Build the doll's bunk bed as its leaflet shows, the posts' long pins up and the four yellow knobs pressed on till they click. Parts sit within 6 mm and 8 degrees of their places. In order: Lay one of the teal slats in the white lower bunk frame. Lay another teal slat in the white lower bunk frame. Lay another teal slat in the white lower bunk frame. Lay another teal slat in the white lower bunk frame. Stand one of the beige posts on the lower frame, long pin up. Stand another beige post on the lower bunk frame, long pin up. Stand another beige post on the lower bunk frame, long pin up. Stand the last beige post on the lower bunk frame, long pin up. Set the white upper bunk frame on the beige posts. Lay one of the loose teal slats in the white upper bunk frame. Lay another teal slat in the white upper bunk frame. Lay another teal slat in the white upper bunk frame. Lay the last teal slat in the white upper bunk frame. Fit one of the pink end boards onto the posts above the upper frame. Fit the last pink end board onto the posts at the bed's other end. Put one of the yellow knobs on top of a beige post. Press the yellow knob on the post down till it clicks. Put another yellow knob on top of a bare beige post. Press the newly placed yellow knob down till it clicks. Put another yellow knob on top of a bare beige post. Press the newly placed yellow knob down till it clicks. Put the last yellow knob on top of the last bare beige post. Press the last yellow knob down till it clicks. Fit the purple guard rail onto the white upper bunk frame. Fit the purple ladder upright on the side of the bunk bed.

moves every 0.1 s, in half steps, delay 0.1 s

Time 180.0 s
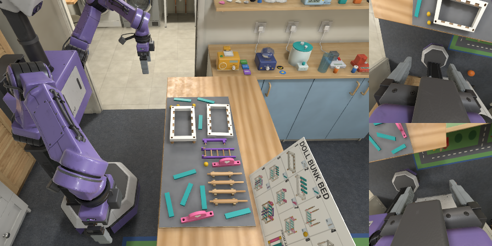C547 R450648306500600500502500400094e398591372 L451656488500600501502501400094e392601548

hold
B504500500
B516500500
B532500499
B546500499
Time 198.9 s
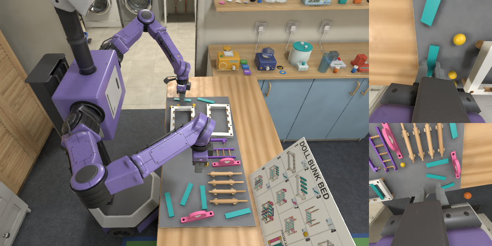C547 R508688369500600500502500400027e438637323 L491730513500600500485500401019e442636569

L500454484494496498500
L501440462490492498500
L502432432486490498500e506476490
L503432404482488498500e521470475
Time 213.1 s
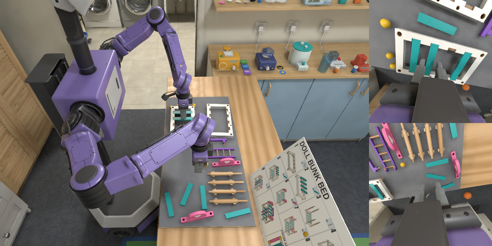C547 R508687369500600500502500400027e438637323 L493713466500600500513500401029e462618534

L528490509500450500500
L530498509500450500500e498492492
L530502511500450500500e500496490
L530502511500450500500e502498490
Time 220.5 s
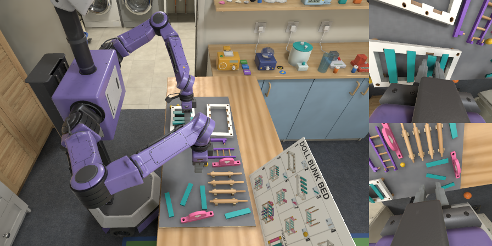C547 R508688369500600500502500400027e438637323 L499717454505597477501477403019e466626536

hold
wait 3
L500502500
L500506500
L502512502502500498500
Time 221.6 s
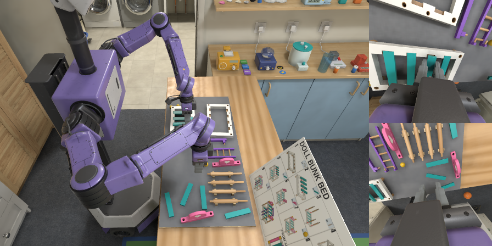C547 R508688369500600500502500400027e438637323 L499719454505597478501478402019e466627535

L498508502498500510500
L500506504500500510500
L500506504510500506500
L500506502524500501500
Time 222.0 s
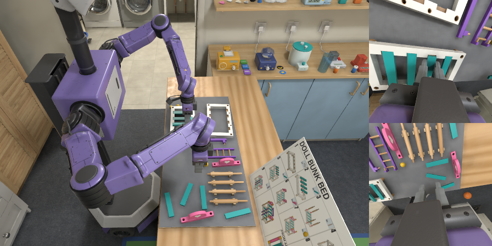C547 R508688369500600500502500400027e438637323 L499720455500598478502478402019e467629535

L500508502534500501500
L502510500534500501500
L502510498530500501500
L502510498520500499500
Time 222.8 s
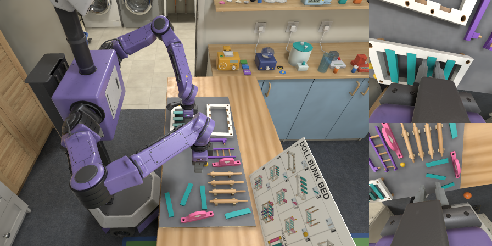C547 R508688369500600500502500400027e438637323 L499722455500600499502499400019e469625522

hold
hold
hold
L500500500500500500510
hold
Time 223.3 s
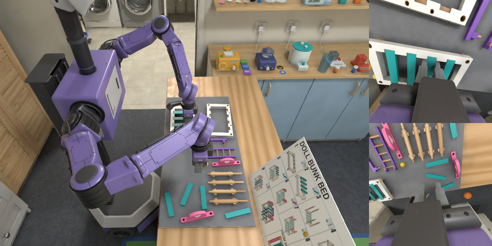C547 R508688369500600500502500400027e438637323 L499722455500600498502498400028e469625522

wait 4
R508506500 L500488500
R520514497500500502500 L500472504
R542530495500500506500 L502446516
R562544490500500510500 L503426536
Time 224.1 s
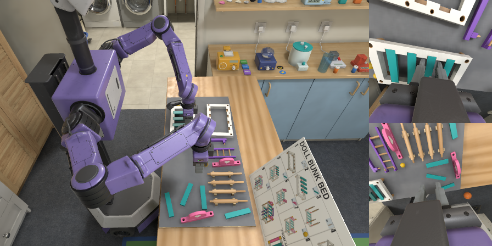C547 R510689369500600500502500400027e440637324 L499720455500600498502498400029e468623523

R584560490498500512500 L506422570e462466571
R598570489498500512500 L509428600e452474593
R604576487498500512500 L511440624e447486607
R604580487500500512500 L514450636e441492608
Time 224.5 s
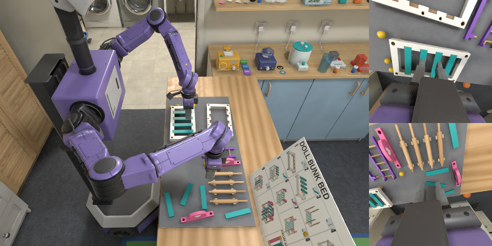C547 R522698367492600500502500400027e453638333 L500708465500600498502498400029e461618536

R592582488500500512500 L512456640e435500606
R578584490500500512500 L512458642e433506600
R552578493 L512458642e430512592
R528568497498500506500 L512458642504500500500e428514584
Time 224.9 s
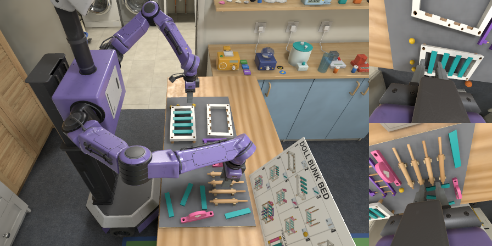C547 R537710365484599500501500400027e466645346 L502700487500600498502498400029e451618552

R510554498 L512458644e428520578
R502538498 L510458642
L510460634
L509464626
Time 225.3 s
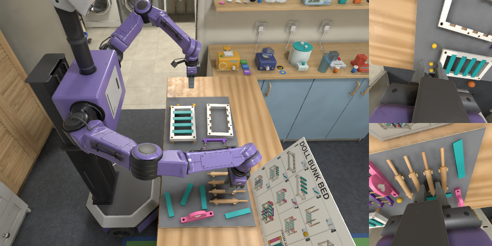C547 R539719365482598499501500400027e468648349 L504694509501600499502499400029e440622564

L509470608
L508476588e467520529
L506482564
L503488544
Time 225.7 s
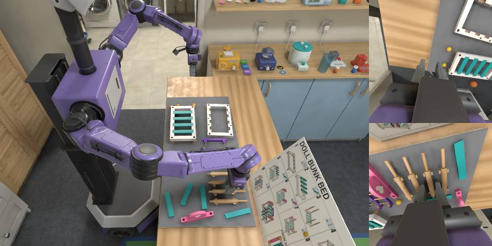C547 R539719365483598499501499400027e468648349 L505689525501600499502499400029e433625569

L503494526
hold
hold
hold
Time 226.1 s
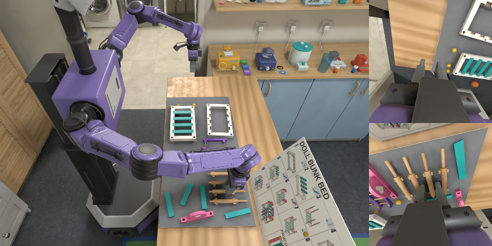C547 R539720365483598499501500400027e468648349 L506688529500600499502499400029e432625570

R498500500
hold
hold
R500500500
R500504502
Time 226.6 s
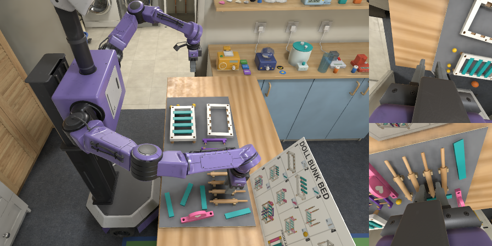C547 R539720365483598499501499400027e468648349 L506688530500600499502499400029e432625570

R498512502
R496522504
R494530502
R494536502
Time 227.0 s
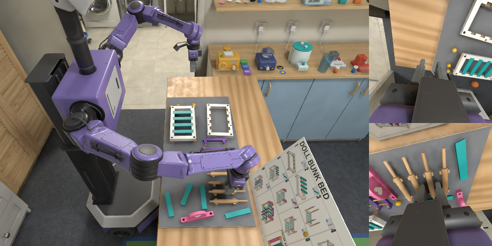C547 R538722365483598499501499400027e468649349 L506688530500600499502499400029e432625570

R494536500502500500500
R494532500
R494524500
R496516500
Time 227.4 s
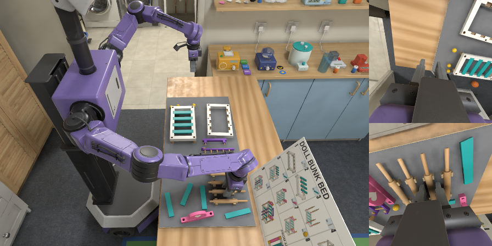C547 R537727366483598500501500400027e468651349 L506688529500600499502499400029e432625570

hold
hold
R500502500
R500502500500500500473
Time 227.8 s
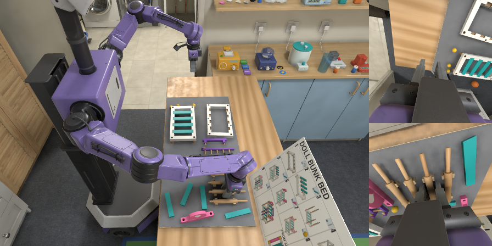C547 R537729366483598500501500400027e468652349 L506688529500600499502499400029e432625570

hold
hold
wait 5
R500488500e496502494
R500474500
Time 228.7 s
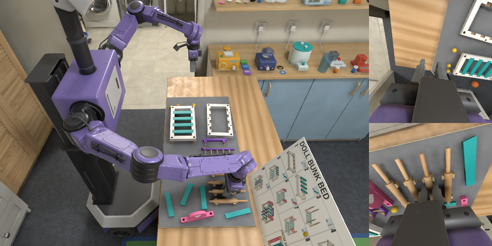C547 R537728366483598500502500400015e468652349 L506688529500600499502499400029e432625570

R500454502500496496500
R498442506502490490500
R496440516506480482500
R491446528509474474500
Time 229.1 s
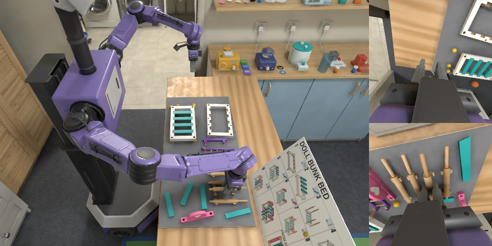C547 R537721366487599500506501400015e465648345 L506688530500600499502499400029e432625570

R487456540511468470500
R483466550513466468500
R482474557515464468500e451500447
R480480561517464466500e451508449
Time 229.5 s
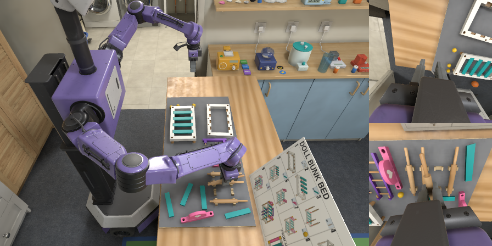C547 R535715373504600505524504403015e458645336 L506688529500600499502499400029e432625570

R480482561517466466500e455514455
R478482561517466466500
R478480561517466466500
R478480563517464466500
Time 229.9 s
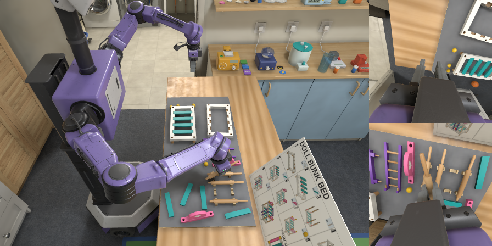C547 R532712383520597516543506410015e450647329 L506688529500600499502499400029e432625570

R478478563517464466500
R478478563517464468500
R478478561517464468500
R476480561517464468500
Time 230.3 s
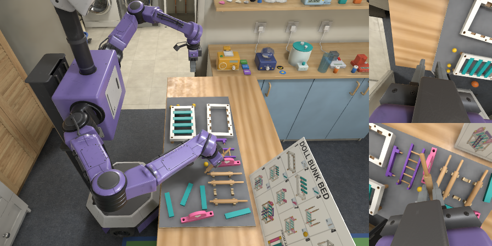C547 R528709393533590530560504420015e445649325 L506688529500600499502499400029e432625570

R474480563519466469500
R474478565523466471500
R472476565529466477500
R470476565532464481500
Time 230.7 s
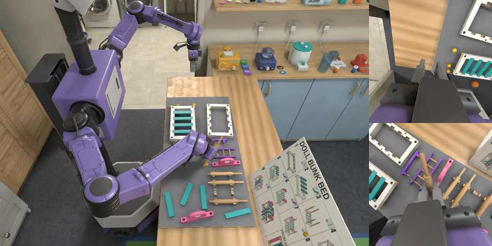C547 R524706403539580546575502434015e440651322 L506688530500600499502499400029e432625570

R470476565534464483500
R470476565536464485500e486526494
R470476563536466485500
R468476563536466485500
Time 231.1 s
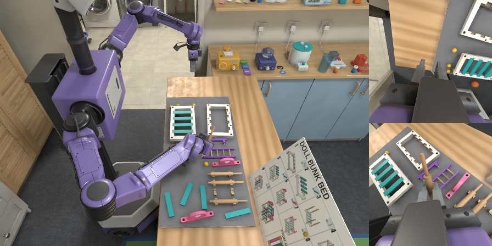C547 R519702413534566567587506450015e438654321 L506688529500600499502499400029e432625570

R468474563536466485500
R468474563536464485500
R468474563536464485500
R466476561536464485500
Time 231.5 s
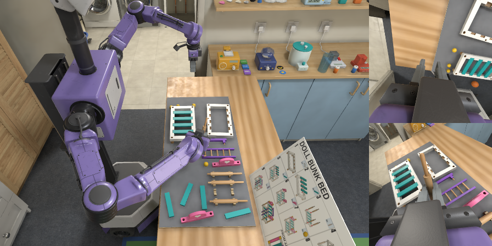C547 R514698423524550583595507469015e439659322 L506688529500600499502499400029e432625570

R466476559536464485500
R466480557536466485500
R469490551536466487500
R473502543534468489500
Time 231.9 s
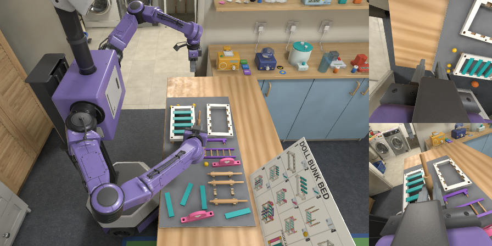C547 R509695432510531594599503488015e442665324 L506688529500600499502499400029e432625570

R479520531528474491500
R486532518522480493500e513552524
R490536510e506542518
R496530504
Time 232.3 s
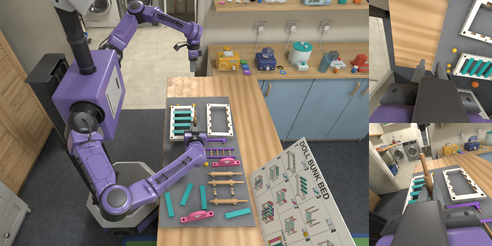C547 R506699436499518598600500501015e444673328 L506688530500600499502499400029e432625570

R498520502502498500500
hold
hold
hold
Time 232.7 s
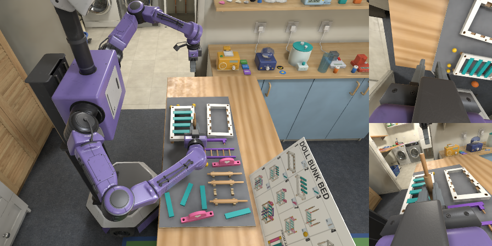C547 R506701436498517598600500502015e444675329 L506688530500600499502499400029e432625570

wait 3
R498502500
R498504498
R498508498
R498510498
R498512500
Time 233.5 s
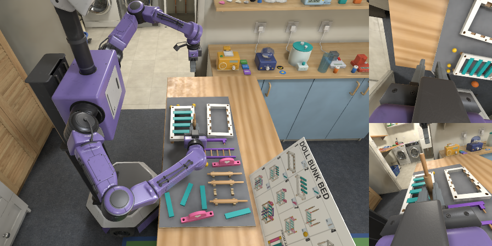C547 R506702436498518598600500502015e444675329 L506688529500600499502499400029e432625570

R498514500
R500514500
R500516500
R498520500
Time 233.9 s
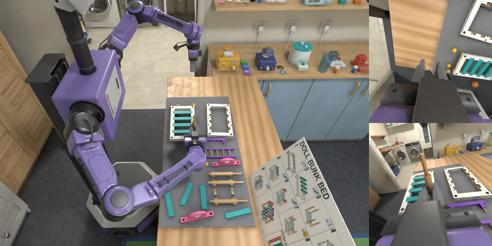C547 R506704436498517599600499502015e444676329 L506688530500600499502499400029e432625570

R500518500
R500512500
hold
hold
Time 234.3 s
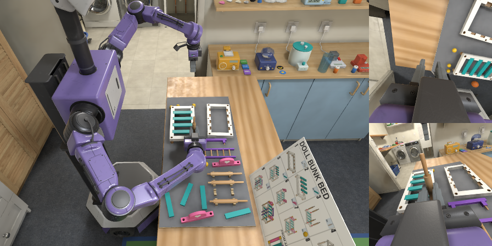C547 R506706436498518598600500502015e444677329 L506688529500600499502499400029e432625570

hold
R500500500500500500510
hold
hold
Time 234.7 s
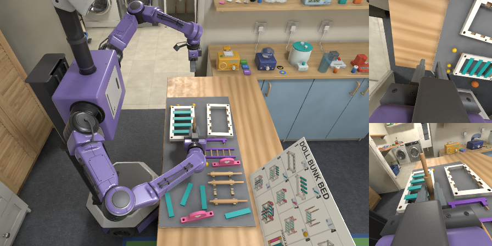C547 R506707436498518598600500502025e444677329 L506688529500600499502499400029e432625570

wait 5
R500498488
R499496472500500500503
R503492448496504500500
R506490428490510502500
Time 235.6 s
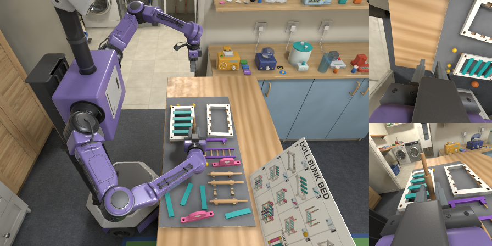C547 R506706432498518598600500502028e443676328 L506688530500600499502499400029e432625570

R516492422482518504500
R522498425474526509500
R530502439468532511500
R535506449466534513500
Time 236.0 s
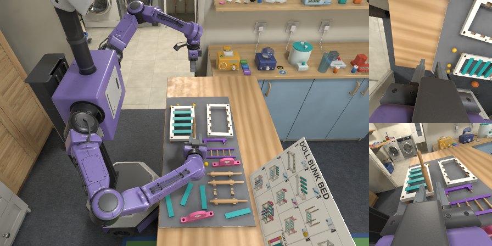C547 R509706421509530595599503490028e437669322 L506688529500600499502499400029e432625570

R537506455466536513500
R537508457466534513500
R537508457464536515500
R537508457464536515500
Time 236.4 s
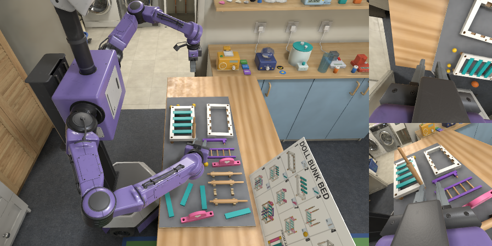C547 R514707414523548585595507470028e435662320 L506688529500600499502499400029e432625570

R537506459464536515500
R537506459464536515500e506476500
R535506457464536515500
R535508457464536515500
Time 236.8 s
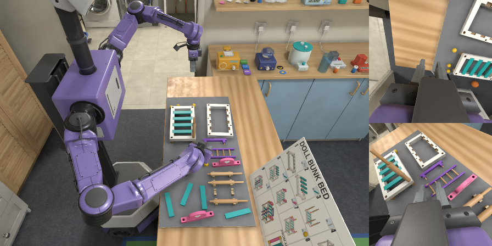C547 R520708407533565569587507451028e436658320 L506688530500600499502499400029e432625570

R535506455464536513500
R535506455466536515500
R533506455468536517500
R531506457473536523500
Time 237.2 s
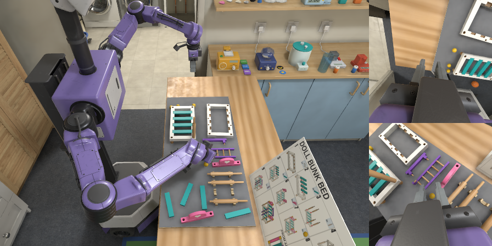C547 R525709401539578549576503435028e439655322 L506688529500600499502499400029e432625570

R529504457475536527500
R527504457479536531500
R527502457481536533500
R525504459483536534500
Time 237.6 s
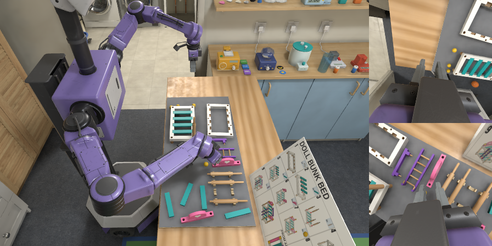C547 R530710394533589531561505421028e446651325 L506688529500600499502499400029e432625570

R525502459483536534500
R525502459483534534500e545486537
R523502459483534534500
R523502461485534534500
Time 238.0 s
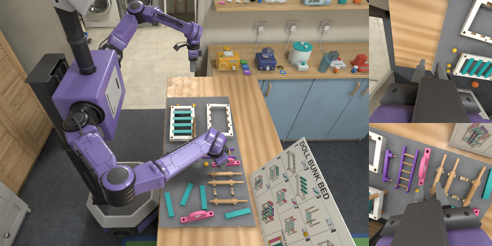C547 R534711387520596518544507411028e453649331 L506688530500600499502499400029e432625570

R523502461485536534500
R523502461483536532500
R523502461483536532500
R521504463483534532500
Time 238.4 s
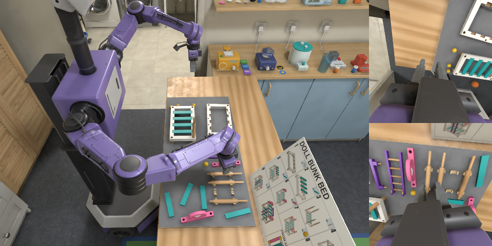C547 R537711381505600507525506403028e461646339 L506688529500600500502499400029e432625570

R515512468485532532500
R509522474487530530500
R504534482491526526500
R498542488495520520500
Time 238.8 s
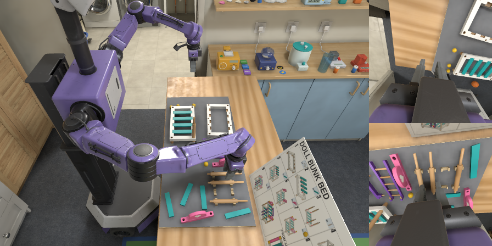C547 R539714377488599500507501400028e468646349 L506688530500600499502499400029e432625570

R494540494
R494532496498506506500
R496520498
hold
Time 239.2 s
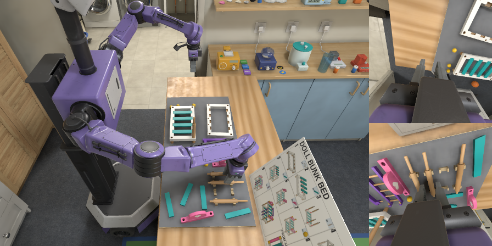C547 R539719376482598500502500400028e469649352 L506688529500600499502499400029e432625570

hold
hold
hold
R498508500e496512494
R496516500e496512494
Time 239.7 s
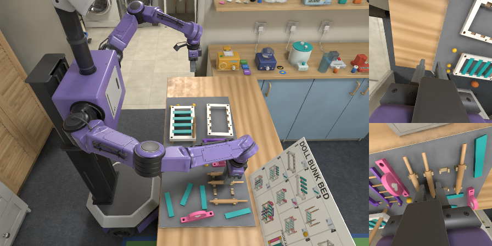C547 R539720376482598500502500400028e469649352 L506688530500600499502499400029e432625570

R494528500e498514496
R494534500e498516496
R494536500
R494534500
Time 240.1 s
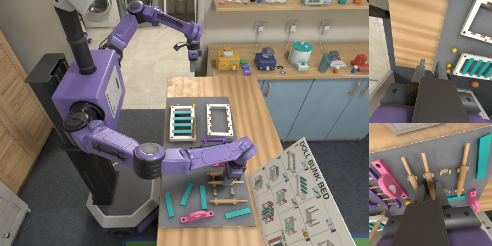C547 R538724376482598500502500400028e469652351 L506688529500600499502499400029e432625570

R496528500
R496522500
hold
hold
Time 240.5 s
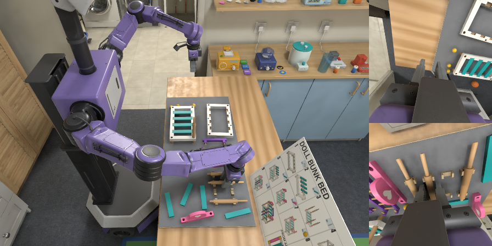C547 R537728376482598500502500400028e469654351 L506688529500600499502499400029e432625570

hold
R500500500500500498472
hold
hold
